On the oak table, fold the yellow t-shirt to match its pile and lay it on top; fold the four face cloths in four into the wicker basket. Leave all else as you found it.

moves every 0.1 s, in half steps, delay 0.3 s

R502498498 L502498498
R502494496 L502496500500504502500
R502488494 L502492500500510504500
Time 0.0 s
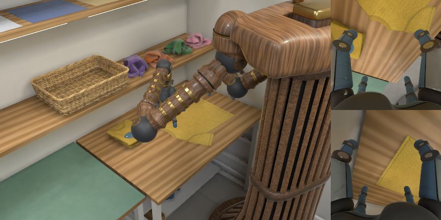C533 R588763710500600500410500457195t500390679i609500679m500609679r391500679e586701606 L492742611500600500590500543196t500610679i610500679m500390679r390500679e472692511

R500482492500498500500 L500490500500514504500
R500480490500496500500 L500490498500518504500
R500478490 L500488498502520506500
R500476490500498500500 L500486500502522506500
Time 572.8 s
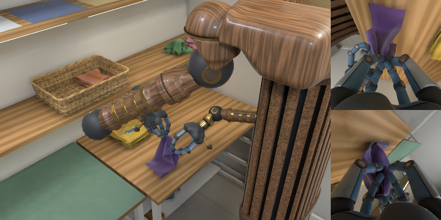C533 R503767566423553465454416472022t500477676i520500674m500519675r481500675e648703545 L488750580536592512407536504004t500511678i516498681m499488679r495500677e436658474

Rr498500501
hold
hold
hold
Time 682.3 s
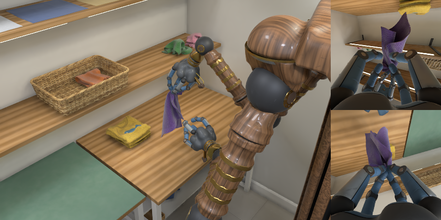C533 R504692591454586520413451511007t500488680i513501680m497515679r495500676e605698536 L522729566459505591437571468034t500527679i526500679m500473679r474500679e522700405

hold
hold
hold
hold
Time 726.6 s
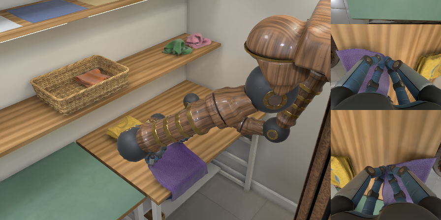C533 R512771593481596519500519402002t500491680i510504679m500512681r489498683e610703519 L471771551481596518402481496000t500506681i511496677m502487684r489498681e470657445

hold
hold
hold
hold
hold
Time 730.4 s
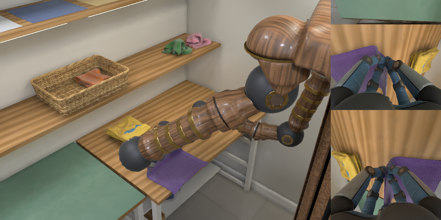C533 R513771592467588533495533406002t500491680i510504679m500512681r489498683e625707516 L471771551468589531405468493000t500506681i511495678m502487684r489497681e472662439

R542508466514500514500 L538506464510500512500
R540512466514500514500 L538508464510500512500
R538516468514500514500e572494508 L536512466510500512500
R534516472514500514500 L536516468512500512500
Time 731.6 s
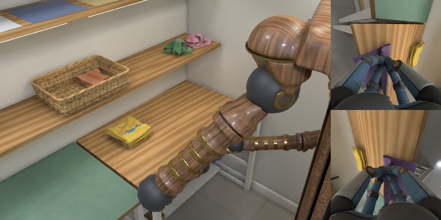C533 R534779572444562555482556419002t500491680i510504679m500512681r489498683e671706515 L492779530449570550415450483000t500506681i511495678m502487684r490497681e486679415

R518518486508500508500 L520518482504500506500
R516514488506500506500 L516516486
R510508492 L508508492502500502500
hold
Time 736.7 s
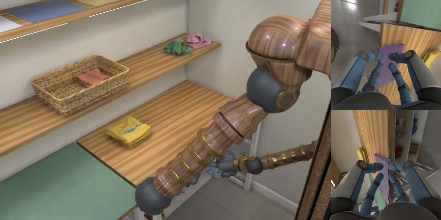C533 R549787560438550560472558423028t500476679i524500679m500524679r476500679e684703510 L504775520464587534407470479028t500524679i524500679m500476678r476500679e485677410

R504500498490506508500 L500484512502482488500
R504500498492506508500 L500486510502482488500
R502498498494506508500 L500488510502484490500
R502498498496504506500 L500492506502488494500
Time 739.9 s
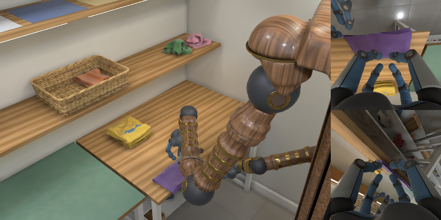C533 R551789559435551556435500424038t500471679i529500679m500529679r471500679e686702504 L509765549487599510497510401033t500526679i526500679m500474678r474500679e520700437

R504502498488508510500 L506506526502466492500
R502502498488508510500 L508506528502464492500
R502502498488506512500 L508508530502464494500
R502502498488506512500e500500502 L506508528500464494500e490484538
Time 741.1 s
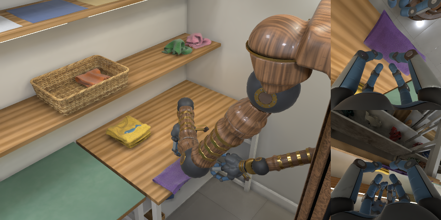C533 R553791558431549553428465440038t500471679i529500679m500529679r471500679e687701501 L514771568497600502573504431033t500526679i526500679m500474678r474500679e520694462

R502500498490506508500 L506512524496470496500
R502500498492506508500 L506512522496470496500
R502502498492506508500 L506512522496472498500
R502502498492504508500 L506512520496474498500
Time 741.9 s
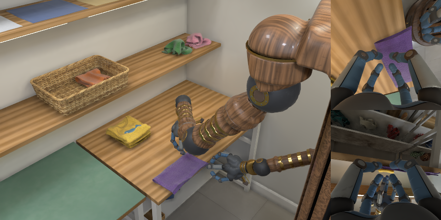C533 R553792558430548552429447453038t500471679i529500679m500529679r471500679e687701499 L517778579504600494596495472033t500526679i526500679m500474678r474500679e522684481

R502502498494504506500 L504508514498480498500
R502500498494504506500 L504508514498482498500
R500500496494504504500 L502506514498482498500
R500500496496502504500 L502506510498484498500
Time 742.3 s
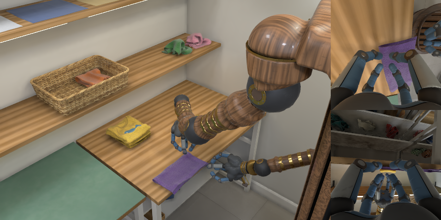C533 R553792558429547552430442458038t500471679i529500679m500529679r471500679e687701499 L518780583507599491599492489033t500526679i526500679m500474678r474500679e524679490

hold
L500498498500498500500
R500498498500500500500
hold
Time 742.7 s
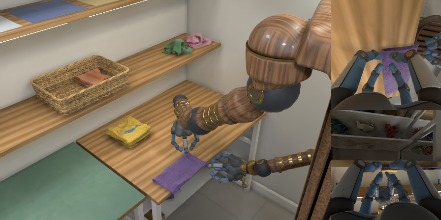C533 R554793558428547552432438462038t500471679i529500679m500529679r471500679e687701499 L519782587510599490599490502033t500526679i526500679m500474678r474500679e527674497

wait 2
R498498496 L500498496
hold
R498500496
L498496496
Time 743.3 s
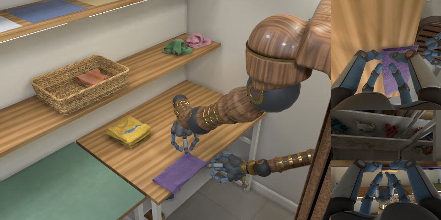C533 R554793558428547552432438462038t500471679i529500679m500529679r471500679e687701499 L519782587510599490599490502033t500526679i526500679m500474678r474500679e527673498

hold
hold
L500504496
L500508498
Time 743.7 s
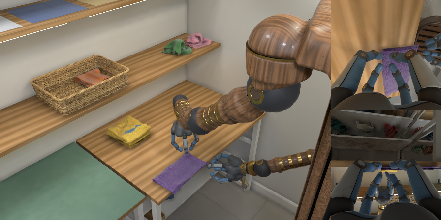C533 R553793558428547552432438462038t500471679i529500679m500529679r471500679e687701499 L518782586510599490599490502033t500526679i526500679m500474678r474500679e527674497

L500512498
L500514496
R500498498 L498516496
L498516498
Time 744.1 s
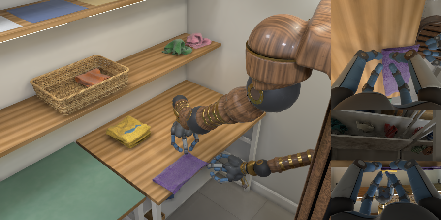C533 R553793558428547552432438462038t500471679i529500679m500529679r471500679e687701499 L518783586510599490599490502033t500526679i526500679m500474678r474500679e528673498

L500516498
L500514496
L498510498
L500508498
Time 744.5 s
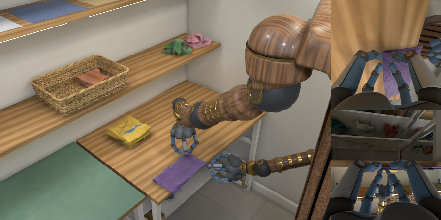C533 R553793558428547552432438462038t500471679i529500679m500529679r471500679e687701499 L518787587510599490599490502033t500526679i526500679m500474678r474500679e530670503

hold
L500498494
hold
hold
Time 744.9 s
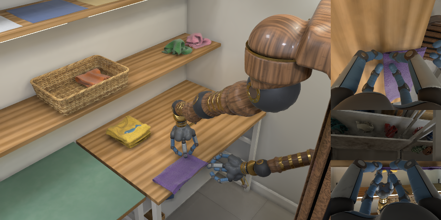C533 R553793558428547552432438462038t500471679i529500679m500529679r471500679e687701499 L518791587510599490599490502033t500526679i526500679m500474678r474500679e535663510

Lr500499500
hold
L502498494t500495500i495500500m500504500r504499500e494510490
Le488518482
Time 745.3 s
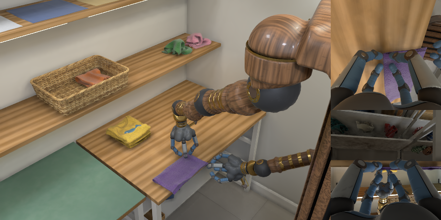C533 R553793558428547552432438462038t500471679i529500679m500529679r471500679e687701499 L518791587510599490599490502033t500526679i526500679m500474678r474501679e535662511

L504498492i495500500r505500500e488520480
L504498492t500495500i495500500m500504500r505500500e490516482
L504498492t500495500i494500500m500504500r505500500e494512486
L504498492t500495500i494501499m500504500r505501500e496510488
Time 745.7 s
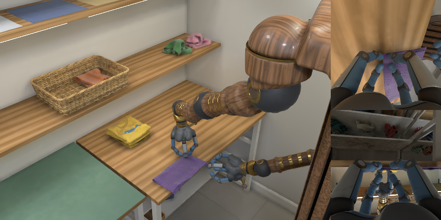C533 R553793558428547552432438462038t500471679i529500679m500529679r471500679e687701499 L518791587510599490600490502026t500522679i523500679m500477678r476500679e534664509

L504500492t500494500i493501499m500505500r506501500e498508490
L504500492t500494500i493501499m500506500r506501500e498506492
L504500492t500493499i493501499m500507499r507501499e500504494
L504502490t500492498i492501498m500508498r502501498e500506494
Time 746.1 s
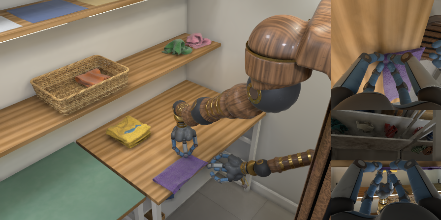C533 R553793558428547552432438462038t500471679i529500679m500529679r471500679e687701499 L519791586510599490599490502019t500518680i519499680m500480679r481499680e532668505

L506502490t500492498i496501498m500509498r501501498e500506494
Lt500493499m499509498
L504502492t500493499m500509498
Lt500497499i495501498m500505498r502500499
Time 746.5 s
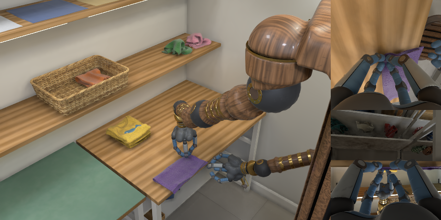C533 R553793558428547552432438462038t500471679i529500679m500529679r471500679e687701499 L519790585510599490600490502010t500512680i516499681m500483681r483500680e531670503

Lt500486491i478501488m499522487r520500490
Lt500474482i462501474m499538472r535500476
Lt500466474i453501461m499548459r543500465
Lt500467475i455501463m500547460r538500468
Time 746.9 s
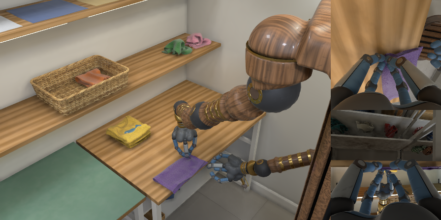C533 R553793558428547552432438462038t500471679i529500679m500529679r471500679e687701499 L520790585510599490600490502004t500510681i515499680m501486681r483500679e531671502

hold
hold
L504502490r536501470
L508500486
L510500484
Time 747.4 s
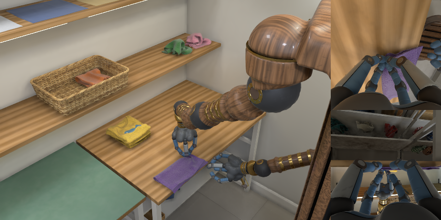C533 R553793558428547552432438462038t500471679i529500679m500529679r471500679e687701499 L520790585510599490599490502002t500509680i511499679m500487680r491499676e531671502

L512500484
L514498484
L514498484
L512496484
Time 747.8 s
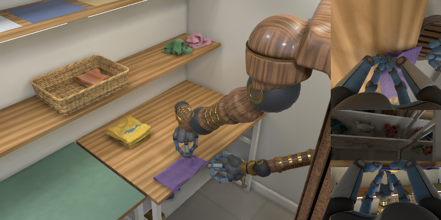C533 R553793558428547552432438462038t500471679i529500679m500529679r471500679e687701499 L521790583510599490600490502002t500509680i511499679m500487680r491498676e529674498

L512496484
L510496486
L508496490
hold
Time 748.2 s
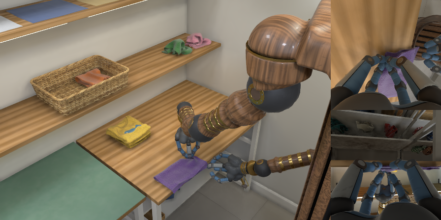C533 R553793558428547552432438462038t500471679i529500679m500529679r471500679e687701499 L524790581510599490600490502002t500508679i511499679m500487680r491498676e529679493

hold
hold
L500498496
hold
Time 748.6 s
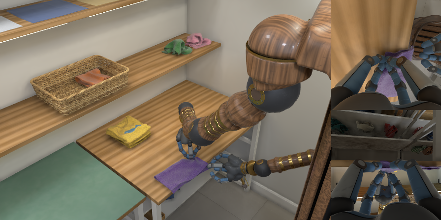C533 R553793558428547552432438462038t500471679i529500679m500529679r471500679e687701499 L525789579510599490599490502002t500508679i511499679m500487680r491498675e529681490

hold
hold
R500502498500500502500t500498500i501500500m500501500r499500500
R500504498502500504500t500493500i507500500m500507500r493500500
R498506498504500504500t500488500i512500500m500512500r488500500
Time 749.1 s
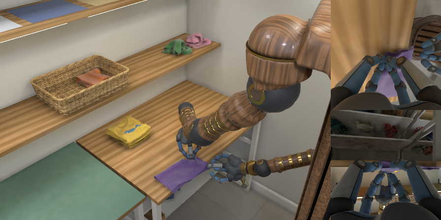C533 R553793558428547552432438462038t500471679i529500679m500529679r471500679e687701499 L525789579510599490599490502002t500508679i511499679m500487680r491498675e529681490

R498508498504502504500t500486500i514500500m500514500r485500500
R498510498504500504500
R498510498504500506500m500506500
R498510498504500506500
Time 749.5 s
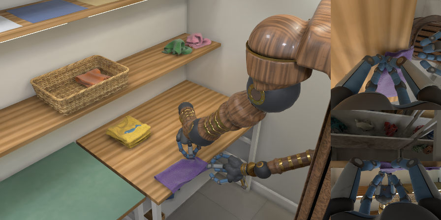C533 R553794558427544553433437461055t500462679i537500679m500537679r464500678e686701501 L525789579510599490599490502002t500508679i511499679m500487680r491498675e529681490

R498508496504500504500
R498506496504500504500
R498504498502500504500
R494502502
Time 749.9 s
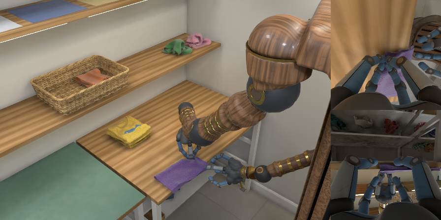C533 R552796558426540554436435459070t500455679i544500679m500544679r455500679e685702506 L525789579510599490599490502002t500508679i511499679m500487680r491498675e529681490

R492502506
R490500508
R488500508
R486500508
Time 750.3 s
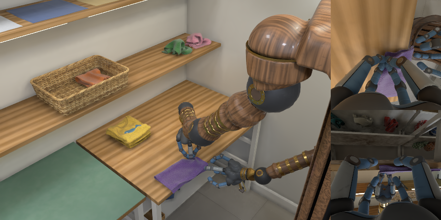C533 R551797558425537554437434459070t500455679i544500679m500545679r455500679e683703508 L525789579510599490599490502002t500508679i511499679m500487680r491498675e529681490

R486500510
R486500512
R484500512
R484500510
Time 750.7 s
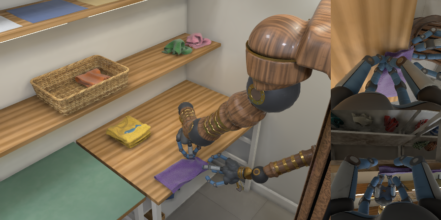C533 R548797561425537554437434458070t500455679i544500679m500545679r455500679e680704509 L525789579510599490599490502002t500508679i511499679m500487680r491498675e529681490

R488500510
R490500508
R492498506
R494498502
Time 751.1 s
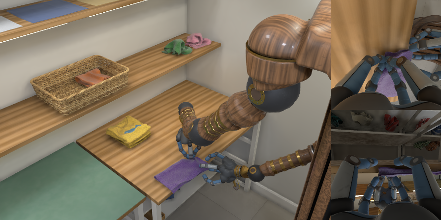C533 R545798564425537554437434458070t500455679i544500679m500545679r455500679e677705510 L525789579510599490599490502002t500508679i511499679m500487680r491498675e529681490

hold
hold
hold
hold
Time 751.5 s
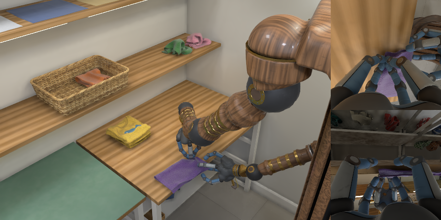C533 R543798565425537554437434459070t500455679i544500679m500545679r455500679e675705510 L525789579510599490599490502002t500508679i511499679m500487680r491498675e529681490

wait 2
R500496498t500505500i495500500m500495500r504500500 L502498496
hold
R502496498m500495500r504500500 L504498494
R502494498t500505500i495500500m500495500r504500500 L504496494
R500494498i495500500m500495500r504500500 L504498494
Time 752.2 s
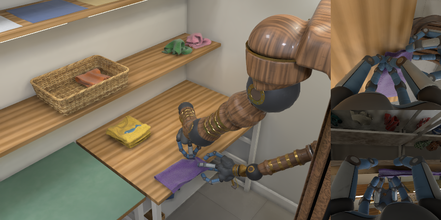C533 R544797565425537554437434459066t500458679i542500679m500543679r456500679e675705510 L525789579510599490599490502002t500508679i511499679m500487680r491498675e529681489

R498494498t500505500i495500500m500495500r504500500 L504498494
R498494500t500505500i495500500m500495500r504500500 L502498494
Rt500505500i495500500m500495500r504500500
R500496498t500505500i495500500m500495500r504500500
